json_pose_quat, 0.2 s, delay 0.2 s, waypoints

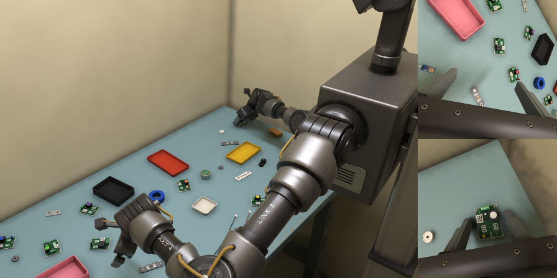R 718 -414 17, 56 -13 -82, -22 -97 0, 62. L 479 514 128, 55 -8 -83, 38 -86 34, 110. Base. Camera -172 962 954, 52 -66 -54, -78 -62 1
{"right": {"position": [0.718, -0.414, 0.017], "rotation": [0.034, 0.947, -0.108, 0.300], "gripper": 0.062}, "left": {"position": [0.479, 0.514, 0.128], "rotation": [0.114, 0.926, 0.240, 0.267], "gripper": 0.110}, "base": [0.000, 0.000, 0.000]}

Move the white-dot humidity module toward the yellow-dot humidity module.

{"right": {"position": [0.718, -0.414, 0.016], "gripper": 0.022}, "left": {"rotation": [0.115, 0.926, 0.239, 0.268]}, "base": [0.000, 0.000, -0.001]}
